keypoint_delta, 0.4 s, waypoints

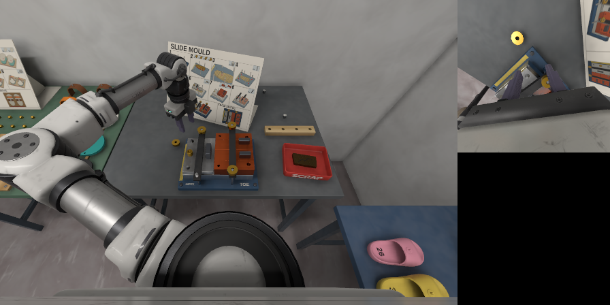R -159 498 490, -1 100 0, 49 0 87, 48. Base. Head 0 54. Camera 604, 0 81 58, 100 0 0

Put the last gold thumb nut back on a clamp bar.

R458511501560500496439499502 E499500
